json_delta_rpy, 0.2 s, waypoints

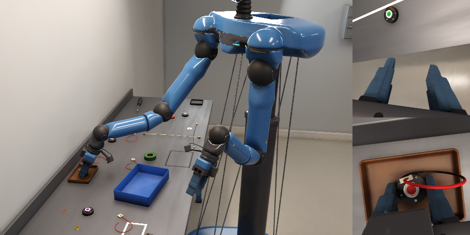R 724 -208 22, 38 -23 -90, -52 -86 0, 43. L 438 331 150, 50 9 -86, -74 -47 -48, 47. Base. Camera 999 1332 907, -41 -83 -38, -90 44 0

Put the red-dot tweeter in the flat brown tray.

{"right": {"position": {"x": 0.0, "y": 0.0, "z": -1.3}, "rotation": {"roll": 0.0, "pitch": 0.1, "yaw": 0.0}, "grip": 0.59}, "left": {"position": {"x": 0.4, "y": -0.1, "z": -0.2}}}
